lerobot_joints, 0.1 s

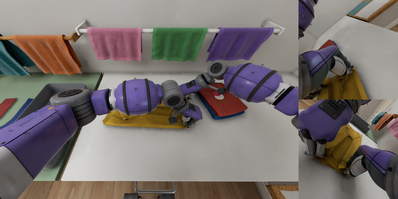R joints 90 48 -76 80 108 -63 -70, 516 -176 823, -1 0 -100, 1 100 0, 0, tips 15 36 125, 21 51 126, 2 50 125, -13 47 122. L joints 89 9 -86 93 67 -54 -9, 392 -176 823, 0 0 -100, 0 100 0, 0, tips 14 -38 125, 21 -51 126, 2 -50 125, -13 -47 122. Torso joints 414. Base. Head 0 52. Camera 168 0 1288, 62 0 -78, 0 -100 0
{"right_j1.pos": 89.7, "right_j2.pos": 47.8, "right_j3.pos": -75.9, "right_j4.pos": 80.1, "right_j5.pos": 108.3, "right_j6.pos": -63.4, "right_j7.pos": -69.5, "right_grip.pos": 0, "right_thumb_x.pos": 15.1, "right_thumb_y.pos": 36.4, "right_thumb_z.pos": 125.2, "right_index_x.pos": 21.3, "right_index_y.pos": 50.9, "right_index_z.pos": 125.8, "right_middle_x.pos": 1.6, "right_middle_y.pos": 49.9, "right_middle_z.pos": 125.0, "right_ring_x.pos": -12.7, "right_ring_y.pos": 47.2, "right_ring_z.pos": 121.7, "left_j1.pos": 88.8, "left_j2.pos": 8.7, "left_j3.pos": -85.7, "left_j4.pos": 92.6, "left_j5.pos": 67.0, "left_j6.pos": -54.0, "left_j7.pos": -9.0, "left_grip.pos": 0, "left_thumb_x.pos": 14.0, "left_thumb_y.pos": -38.4, "left_thumb_z.pos": 125.1, "left_index_x.pos": 21.3, "left_index_y.pos": -51.0, "left_index_z.pos": 125.9, "left_middle_x.pos": 1.6, "left_middle_y.pos": -50.0, "left_middle_z.pos": 124.5, "left_ring_x.pos": -12.5, "left_ring_y.pos": -46.8, "left_ring_z.pos": 122.2, "t1.pos": 414.0, "forward.pos": 0.0, "left.pos": 0.0, "turn_left.pos": 0.0, "pan.pos": 0.0, "tilt.pos": 51.7}

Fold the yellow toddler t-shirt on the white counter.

{"right_j1.pos": 91.4, "right_j2.pos": 48.1, "right_j3.pos": -75.6, "right_j4.pos": 82.0, "right_j5.pos": 107.6, "right_j6.pos": -64.6, "right_j7.pos": -66.8, "right_grip.pos": 0, "right_thumb_x.pos": 21.0, "right_thumb_y.pos": 78.2, "right_thumb_z.pos": 102.8, "right_index_x.pos": 18.3, "right_index_y.pos": 26.4, "right_index_z.pos": 113.3, "right_middle_x.pos": 5.2, "right_middle_y.pos": 38.4, "right_middle_z.pos": 118.9, "right_ring_x.pos": -12.7, "right_ring_y.pos": 47.2, "right_ring_z.pos": 121.7, "left_j1.pos": 90.3, "left_j2.pos": 9.7, "left_j3.pos": -84.6, "left_j4.pos": 94.8, "left_j5.pos": 68.2, "left_j6.pos": -55.9, "left_j7.pos": -8.1, "left_grip.pos": 0, "left_thumb_x.pos": 20.9, "left_thumb_y.pos": -79.9, "left_thumb_z.pos": 102.4, "left_index_x.pos": 18.7, "left_index_y.pos": -25.9, "left_index_z.pos": 113.5, "left_middle_x.pos": 4.5, "left_middle_y.pos": -39.7, "left_middle_z.pos": 118.9, "left_ring_x.pos": -12.5, "left_ring_y.pos": -46.5, "left_ring_z.pos": 122.0, "t1.pos": 414.1, "forward.pos": -0.1, "left.pos": 0.0, "turn_left.pos": 0.0, "pan.pos": 0.0, "tilt.pos": 51.8}
